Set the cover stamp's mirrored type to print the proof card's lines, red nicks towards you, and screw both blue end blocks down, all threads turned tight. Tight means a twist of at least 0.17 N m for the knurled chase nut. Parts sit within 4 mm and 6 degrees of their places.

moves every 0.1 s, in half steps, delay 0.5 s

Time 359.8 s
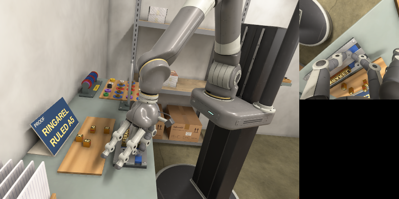C523 R504598382495600495430493429013t500481676i530624657m500517678r470625657e559457428

R498504498500610500500
R498504500500614500500m500498500
R498504500500616502500
R498504500502618500500t500502500
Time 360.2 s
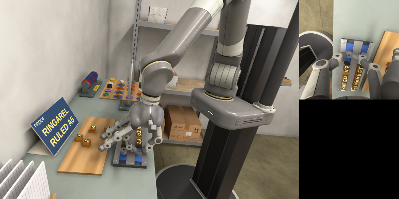C523 R504598382493600500400493496013t500481676i530624657m500517678r470625657e565457422

R498504500502620500500m500497500
R494504499500620502500
R498504502500618502500t500503499e521528453
R498502502500618500500
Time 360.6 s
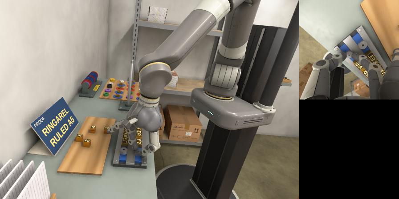C523 R504598382496600505431493572014t500480676i530624657m500518678r470625657e570460413

R493500503500616500500t500503498m500498499
R495498505500570500500t500496499m500505499
R501494504500506500500t500494499m500506499
R501492504500450502500t500494499m500507500
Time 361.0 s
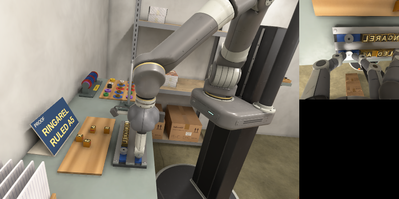C523 R504598382501600507513493599015t500479677i530624657m500518678r470625657e574465404

R500490502500408502500t500496500m500504501
R500492500500390500500t500498500m500501500
R500496500500388500500
R498500500500388500500
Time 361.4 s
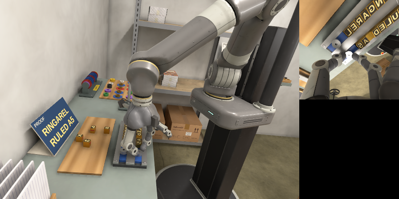C523 R504597382506600505568492573018t500478676i530624657m500519678r470625657e578470397

R498500500500388500500
R500500500500390500500
R500498500500388500500
R500498500500390500500
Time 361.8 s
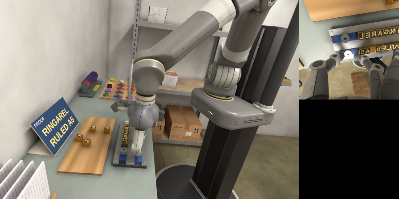C523 R504596383501600507505493600027t500474675i530624657m500524678r470625657e576465404

R500500500500394500500
R500502500498396498500
R500504500499400496500
R498506500501404496500
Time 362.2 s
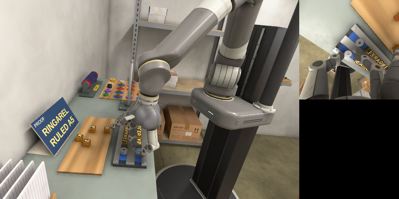C523 R504596382495600505427493567027t500473675i530624657m500524678r470625657e571460412

R498508498503402496500
R500510498503408494500
R500510500503432494500
R500510500503460494500
